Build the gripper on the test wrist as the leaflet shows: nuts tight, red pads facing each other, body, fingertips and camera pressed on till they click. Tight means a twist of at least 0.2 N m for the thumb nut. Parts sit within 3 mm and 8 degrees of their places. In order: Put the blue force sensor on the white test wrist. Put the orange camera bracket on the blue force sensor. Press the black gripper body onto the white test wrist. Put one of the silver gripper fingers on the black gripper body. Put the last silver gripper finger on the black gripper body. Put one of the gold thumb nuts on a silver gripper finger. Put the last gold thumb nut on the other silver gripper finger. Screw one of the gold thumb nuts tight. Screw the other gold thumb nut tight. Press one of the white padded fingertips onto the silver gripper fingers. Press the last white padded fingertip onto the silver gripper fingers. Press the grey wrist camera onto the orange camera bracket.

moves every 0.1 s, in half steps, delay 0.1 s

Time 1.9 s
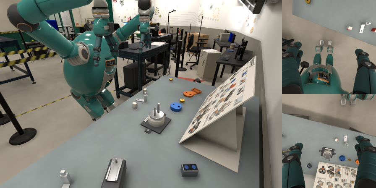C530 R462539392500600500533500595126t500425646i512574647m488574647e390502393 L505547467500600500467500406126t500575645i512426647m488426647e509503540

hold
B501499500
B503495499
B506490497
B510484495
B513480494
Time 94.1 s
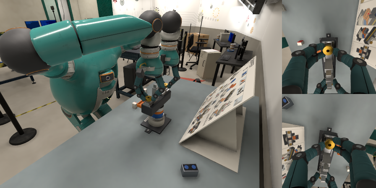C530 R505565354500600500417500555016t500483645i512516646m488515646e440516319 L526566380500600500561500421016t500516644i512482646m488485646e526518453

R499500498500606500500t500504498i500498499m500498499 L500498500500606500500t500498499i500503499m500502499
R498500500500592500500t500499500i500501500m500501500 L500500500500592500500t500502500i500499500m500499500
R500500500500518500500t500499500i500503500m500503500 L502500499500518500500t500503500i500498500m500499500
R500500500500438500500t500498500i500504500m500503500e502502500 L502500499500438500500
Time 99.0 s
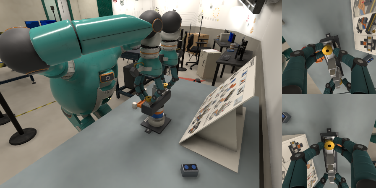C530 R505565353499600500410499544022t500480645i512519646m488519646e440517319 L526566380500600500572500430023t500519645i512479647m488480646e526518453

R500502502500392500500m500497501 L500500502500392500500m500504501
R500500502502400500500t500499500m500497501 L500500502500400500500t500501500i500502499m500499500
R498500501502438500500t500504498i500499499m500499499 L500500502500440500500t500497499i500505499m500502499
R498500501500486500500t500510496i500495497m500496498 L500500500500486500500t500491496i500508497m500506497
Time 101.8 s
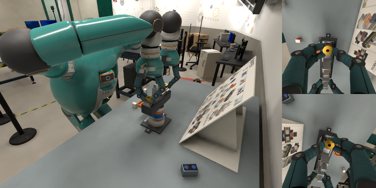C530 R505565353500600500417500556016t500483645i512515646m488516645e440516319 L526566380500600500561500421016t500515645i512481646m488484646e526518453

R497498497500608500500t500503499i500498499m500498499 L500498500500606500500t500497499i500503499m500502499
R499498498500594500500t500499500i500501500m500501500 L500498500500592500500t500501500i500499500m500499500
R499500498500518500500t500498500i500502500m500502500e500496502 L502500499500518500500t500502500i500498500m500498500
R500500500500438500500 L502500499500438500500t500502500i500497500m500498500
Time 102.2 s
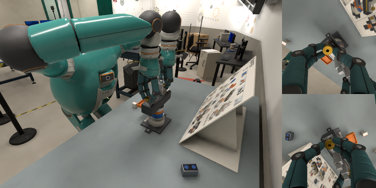C530 R505565353500600500461500592019t500481645i512517646m488518646e439515319 L525566380500600500508500400019t500517645i512480646m488482646e526520453

R502500500500400500500i500501500 L502500500500400500500i500498500e495482503
R501500502500394500500 L502500500500394498500
R500500502500394500500 L501500502500394500500t500501500i500501500
R500502502500392502500t500503501i500498501m500498501 L500502502498392500500t500498500i500504500m500503500
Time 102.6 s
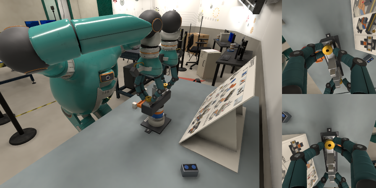C530 R505565353500600500410500544021t500480645i512518646m488519646e440518319 L526566380500600501572500430022t500518645i512478647m488480646e526517453

R501500502502392500500t500503499i500499500m500499500e504508499 L500498502498392500500i500505500
R500500502502400500500t500508497i500495498m500495498 L500498502500400500500i500505500m500504500
R498498501500438500500t500513495i500491497m500491497 L500500500500438500500t500498499i500502499m500501500
R498500501500486500500t500513495i500491497m500492497 L498500500500486500500t500492497i500505498m500504499
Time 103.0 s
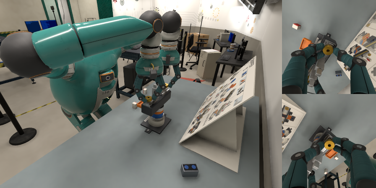C530 R505565353499600500404500471018t500481645i512516646m488516645e441519318 L526566380500600500600500497019t500518646i512481647m488483646e525515454

R498500500500542500500t500514495i500491497m500492498 L498500500500542500500t500486494i500509496m500508497
R498498500500584500500i500491497m500492498 L498500500500584500500t500485494i500510496m500508497
R498498500498604500500e497484505 L499500498502602500500t500488496i500510497
R498498500498608500500m500491497 L499498498502606500500t500490497i500508498m500505499
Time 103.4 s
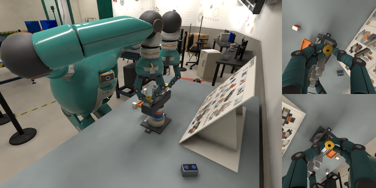C530 R505565353499600500400499508016t500482645i512515646m488516646e440518319 L526566380500600500592500460016t500516645i512481646m488485646e525517453

R498498500500608500500 L498498500500608500500i500509497m500505498
R499500498500608500500t500510496i500494498m500493498 L500500500500608500500t500492497i500508498
R499498498500608500500t500504499i500498499m500498499e495484505 L500500500500608500500t500497499i500503499m500502499
R499498498498592500500t500499500i500501500m500501500 L500498500500592500500t500501500i500499500m500500499
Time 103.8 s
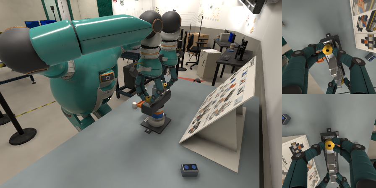C530 R505565353499600500437499578016t500482645i512515646m488516646e439515320 L525566380500600501535501406017t500516645i512481647m488484646e526520452

R500500498500518500500t500498500i500502500m500502500 L502500500500518500500t500503500i500498500m500499500
R502500500500438500500t500497500i500502500m500501500 L502500499500438500500i500498500m500498500e495486503
R502500500500400500500 L502500499500400500500m500499500
R500500502500394500500t500499500 L502500500498392500500t500501500i500501500
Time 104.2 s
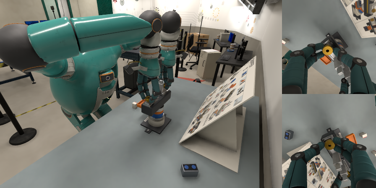C530 R505565353500600500434500575022t500480645i512518646m488519646e439516319 L526566379500600501539500408022t500519645i512478647m488481646e526518453

R500502502502394500500e503510497 L501500502498392500500
R501500502502392500500i500502500m500501500 L501500502500394500500t500502500m500499500
R501500502500392500500 L500500502500394500500
R500502502500400500500 L500500500500400500500
